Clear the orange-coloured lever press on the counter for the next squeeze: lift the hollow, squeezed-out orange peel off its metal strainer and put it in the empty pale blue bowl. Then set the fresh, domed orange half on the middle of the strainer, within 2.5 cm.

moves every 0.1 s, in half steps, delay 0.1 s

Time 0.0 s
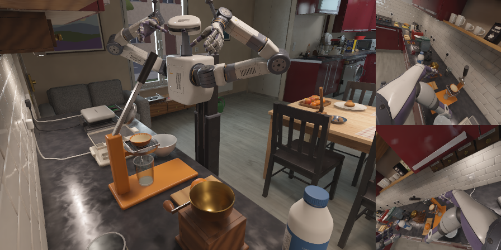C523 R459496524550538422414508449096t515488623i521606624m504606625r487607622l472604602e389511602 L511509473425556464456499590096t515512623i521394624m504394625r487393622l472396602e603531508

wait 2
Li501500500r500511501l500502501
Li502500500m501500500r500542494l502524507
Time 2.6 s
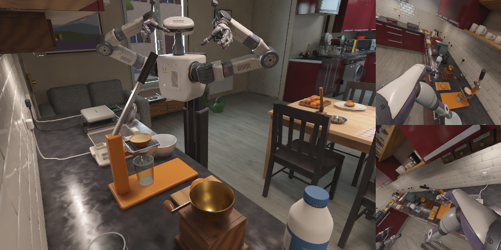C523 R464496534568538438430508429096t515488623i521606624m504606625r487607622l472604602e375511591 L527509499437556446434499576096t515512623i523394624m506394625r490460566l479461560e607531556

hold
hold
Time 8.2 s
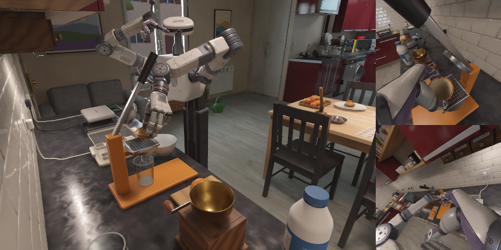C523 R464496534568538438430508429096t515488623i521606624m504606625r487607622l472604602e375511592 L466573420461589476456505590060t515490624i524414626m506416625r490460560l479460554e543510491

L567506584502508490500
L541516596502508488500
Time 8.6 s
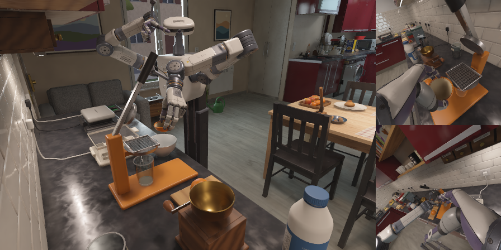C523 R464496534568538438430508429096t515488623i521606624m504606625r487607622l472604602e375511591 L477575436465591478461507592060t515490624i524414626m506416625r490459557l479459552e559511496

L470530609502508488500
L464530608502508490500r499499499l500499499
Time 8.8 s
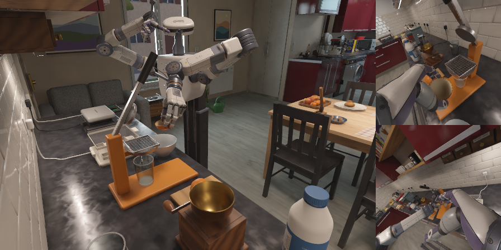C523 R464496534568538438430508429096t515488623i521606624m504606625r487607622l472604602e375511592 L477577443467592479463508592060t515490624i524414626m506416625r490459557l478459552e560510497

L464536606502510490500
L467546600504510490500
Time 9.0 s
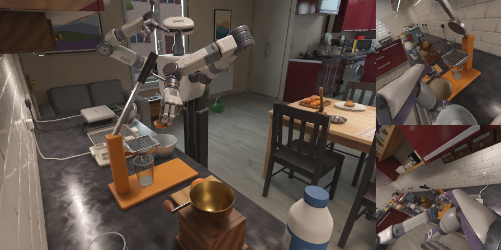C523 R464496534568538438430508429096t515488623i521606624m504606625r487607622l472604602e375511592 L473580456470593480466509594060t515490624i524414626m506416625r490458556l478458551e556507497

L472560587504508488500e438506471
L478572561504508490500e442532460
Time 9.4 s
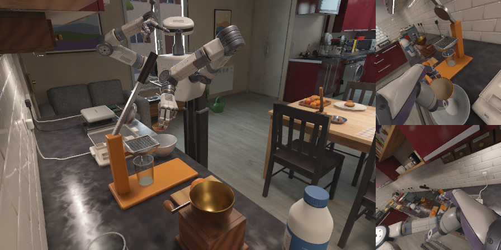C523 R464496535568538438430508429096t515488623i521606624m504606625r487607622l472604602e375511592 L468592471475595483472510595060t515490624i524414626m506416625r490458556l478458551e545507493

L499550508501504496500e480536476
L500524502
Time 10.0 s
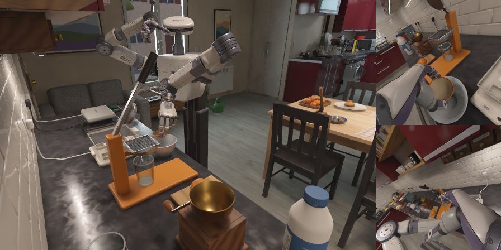C523 R464496534568538438430508429096t515488623i521606624m504606625r487607622l472604602e375511591 L467600473477596483474511596060t515490624i524414626m506416625r490458556l478458551e540514487

L500524500
L500546502
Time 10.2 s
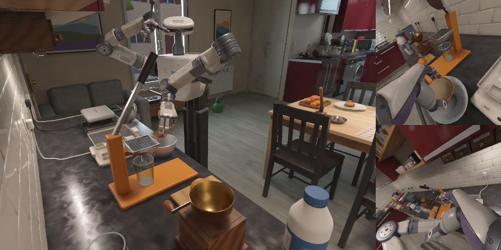C523 R464496534568538438430508429096t515488623i521606624m504606625r487607622l472604602e375511591 L467601473477596483474511596060t515490624i524414626m506416625r490458556l478458551e540514487

L500566502
L500570502
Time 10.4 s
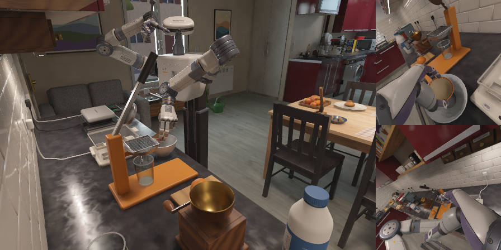C523 R464496534568538438430508429096t515488623i521606624m504606625r487607622l472604602e375511591 L467606473477596483474511596060t515490624i524414626m506416625r490458556l478458551e538516486

L500560500
L500544500
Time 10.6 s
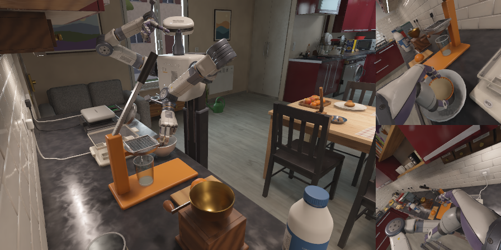C523 R464496534568538438430508429096t515488623i521606624m504606625r487607622l472604602e375511592 L467613473477596483474511596060t515490624i524414626m506416625r490458556l478458551e534519484

L500524500
hold
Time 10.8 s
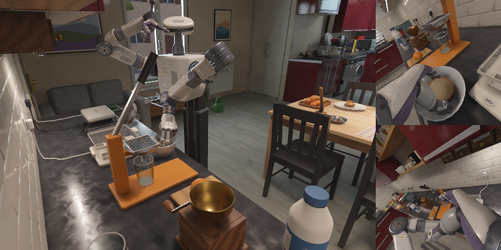C523 R464496534568538438430508429096t515488623i521606624m504606625r487607622l472604602e375511592 L467616473477596483474511596060t515490624i524414626m506416625r490458556l478458551e532522483

L500500500
hold
hold
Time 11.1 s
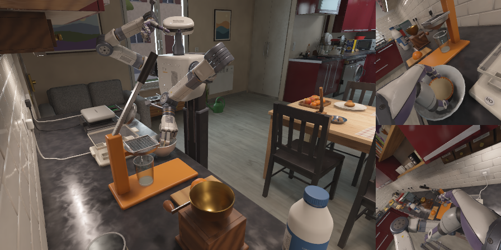C523 R464496534568538438430508429096t515488623i521606624m504606625r487607622l472604602e375511592 L467617473477596483474511596060t515490624i524414626m506416625r490458556l478458551e531523483

Lt501494500i499503500m500503500
L500496500t500499500i500501500m500501500
L500490500t500502500i500498500m500498500
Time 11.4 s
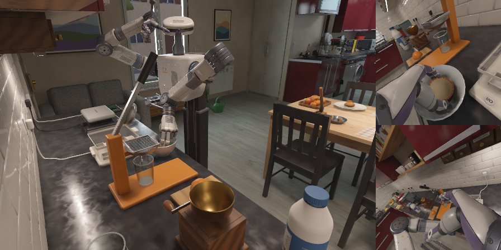C523 R464496534568538438430508429096t515488623i521606624m504606625r487607622l472604602e375511591 L467617473477596483474511596060t515490624i524414626m506416625r490458556l478458551e532523483

L500480500t500504500i500496500m500496500
L500464500t500507500i500493500m500493500r500501502l500501501
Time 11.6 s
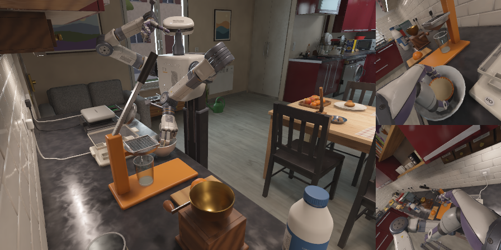C523 R464496534568538438430508429096t515488623i521606624m504606625r487607622l472604602e375511591 L467616473477596483474511596063t515492624i524413626m506415625r490458556l478458551e532522483

L500444500r501503503l501502505
L505416497i500499500r500501506l500501503
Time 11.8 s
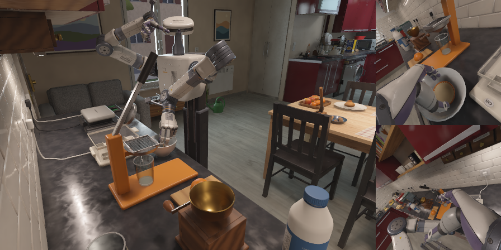C523 R464496534568538438430508429096t515488623i521606624m504606625r487607622l472604602e375511591 L467612473477596483474511596073t515497624i524408626m506410625r490459557l478458552e533521484

L512398488t500501500m501499500r500500504l501501505
L534406463500498502500r500501503l500500503
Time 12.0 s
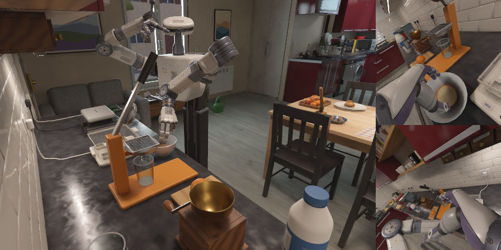C523 R464496534568538438430508429096t515488623i521606624m504606625r487607622l472604602e375511592 L468604473477596483474511596076t515499624i524408626m506408625r490460561l478459555e537517486

L557432436501496504500r500500502l500500502
L576470417501494508500r500500502l500500502
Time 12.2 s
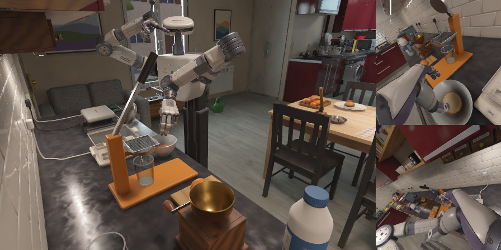C523 R464496534568538438430508429096t515488623i521606624m504606625r487607622l472604602e375511592 L469596470477596483474511596076t515499624i524408626m506408625r490460562l478460557e545513489

L584494406500494510500r500500502
L587510405498492512500r500500502
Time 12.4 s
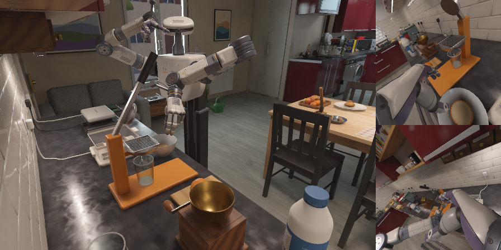C523 R464496535568538438430508429096t515488623i521606624m504606625r487607622l472604602e375511592 L478592461474595483471509595076t515499624i524408626m507408625r490460564l478460558e557517492

L587512403498492512500r500500502l501501501
L587514405498490512500
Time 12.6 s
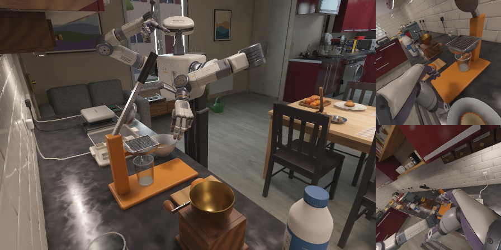C523 R464496534568538438430508429096t515488623i521606624m504606625r487607622l472604602e375511591 L486593452471594482469508595076t515499624i524408626m507408625r490460565l478460559e568524495

L587514405498490512500
L587514405498490512500
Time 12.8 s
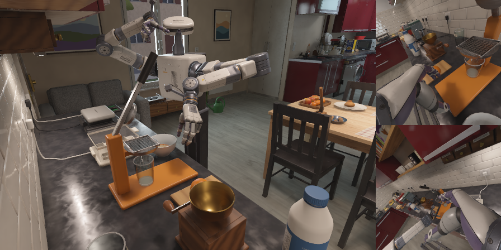C523 R464496534568538438430508429096t515488623i521606624m504606625r487607622l472604602e375511592 L494595443468593481466507594076t515499624i524408626m507408625r490460566l479461559e577533499

L587512405498492512500r500499500
L584512406498492512500
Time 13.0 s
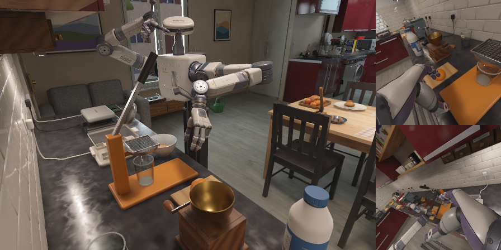C523 R464496534568538438430508429096t515488623i521606624m504606625r487607622l472604602e375511592 L502596433465591480463506593076t515499624i524408626m507408625r490460566l479461559e583542502

L582514408498490512500
L572520408496490512500
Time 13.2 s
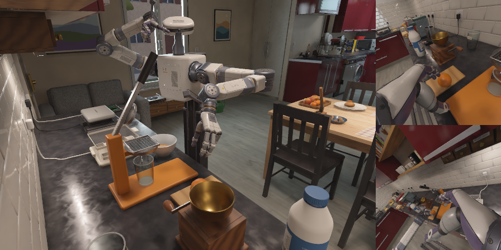C523 R464496534568538438430508429096t515488623i521606624m504606625r487607622l472604602e375511592 L508597427462590479461505592076t515499624i524408626m507408625r490460566l479461559e587551505

L557526414496492510500
L526534429497492508500e472430471
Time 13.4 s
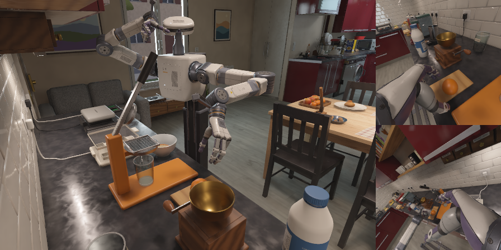C523 R464496534568538438430508429096t515488623i521606624m504606625r487607622l472604602e375511592 L517599416459588477458504591076t515499624i524408626m507408625r490460566l479461559e588554506

L498536451499494506500e458414463
L484528475
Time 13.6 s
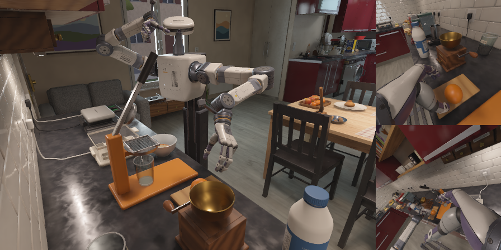C523 R464496534568538438430508429096t515488623i521606624m504606625r487607622l472604602e375511592 L519602409457587476455503589076t515499624i524408626m507408625r490460566l479461559e586549504

hold
L496502499
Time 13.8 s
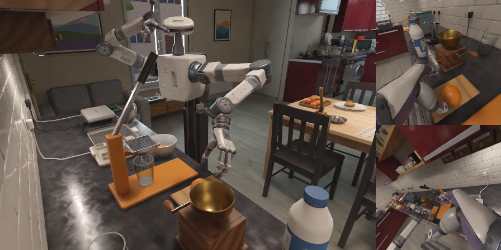C523 R464496534568538438430508429096t515488623i521606624m504606625r487607622l472604602e375511592 L517605407457587476455502589076t515499624i524408626m507408625r490460566l479461559e582542500

hold
hold
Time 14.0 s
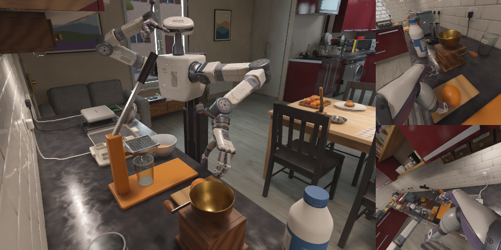C523 R464496534568538438430508429096t515488623i521606624m504606625r487607622l472604602e375511592 L517605407457587476455502589076t515499624i524408626m507408625r490460566l479461559e581541500

hold
L490518496t500509500i500490500m500491500
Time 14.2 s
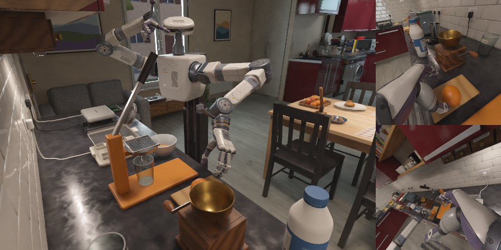C523 R464496534568538438430508429096t515488623i521606624m504606625r487607622l472604602e375511592 L517605407457587476455502589076t515499624i524408626m507408625r490460566l479461559e581541500

L483536495
L475552492
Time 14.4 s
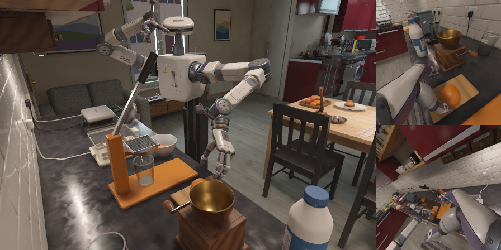C523 R464496534568538438430508429096t515488623i521606624m504606625r487607622l472604602e375511592 L517606407457587476455502589081t515501625i524405626m507406625r490460566l479461559e580540500

L473554490
L475550490
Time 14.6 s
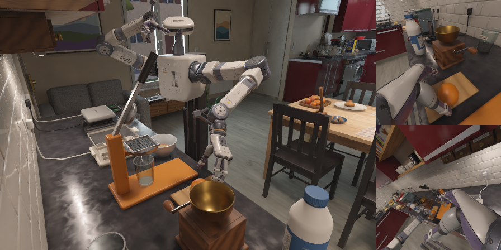C523 R464496534568538438430508429096t515488623i521606624m504606625r487607622l472604602e375511592 L514612406457587476455503589094t515508624i524398626m507399625r490460566l479461559e576538497

L479542490
L485530493
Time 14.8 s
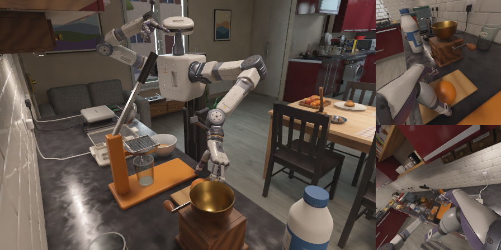C523 R464496534568538438430508429096t515488623i521606624m504606625r487607622l472604602e375511592 L512616405457587476455502589094t515508624i524398626m507399625r490460566l479461559e572537493

L489522494
L494512497
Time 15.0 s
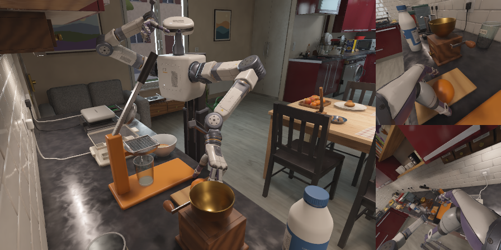C523 R464496534568538438430508429096t515488623i521606624m504606625r487607622l472604602e375511592 L510619404457587476455502589094t515508624i524398626m507399625r490460566l479461559e569537491

hold
hold
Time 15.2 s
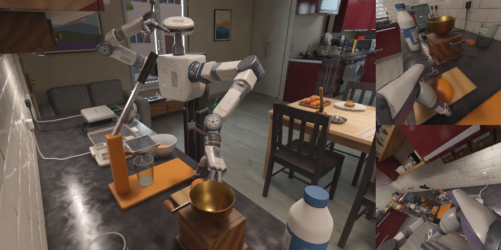C523 R464496534568538438430508429096t515488623i521606624m504606625r487607622l472604602e375511592 L510620404457587476455502589094t515508624i524398626m507399625r490460566l479461559e567537491

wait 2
Lt500495500i499504500m500506500
Lt500489500i499510500m500512500
